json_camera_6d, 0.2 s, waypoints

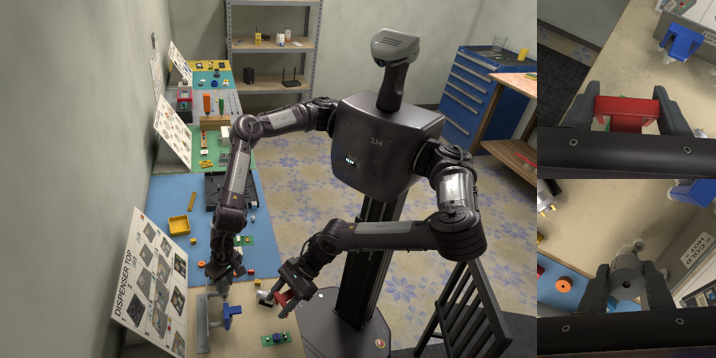R -142 341 1126, -4 82 58, -68 40 -62, 33. L 23 356 987, -60 79 14, -52 -51 69, 54. Base. Camera 1037, 4 -82 -58
{"right": {"position": [-0.142, 0.341, 1.126], "rotation": [0.735, 0.415, -0.536, -0.677, 0.402, -0.617], "gripper": 0.033}, "left": {"position": [0.023, 0.356, 0.987], "rotation": [-0.610, -0.342, -0.715, -0.515, -0.514, 0.686], "gripper": 0.054}, "base": [0.000, 0.000, 0.000]}

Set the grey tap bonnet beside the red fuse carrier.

{"right": {"position": [-0.139, 0.309, 1.108], "rotation": [0.729, 0.418, -0.542, -0.683, 0.399, -0.612], "gripper": 0.000}, "left": {"position": [0.023, 0.356, 0.987], "rotation": [-0.610, -0.342, -0.715, -0.515, -0.514, 0.686], "gripper": 0.044}, "base": [0.000, 0.000, 0.000]}
